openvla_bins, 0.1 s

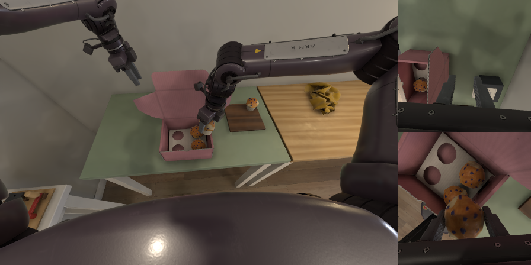R 31 -30 564, -16 52 84, 66 -57 49, 61. L -258 -222 555, 17 52 84, -9 -84 53, 31. Base. Head -6 57. Camera 645, 0 -54 -84

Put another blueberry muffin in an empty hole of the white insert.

110 132 127 128 128 126 139 128 128 128 128 128 128 72 128 128 128 128 128
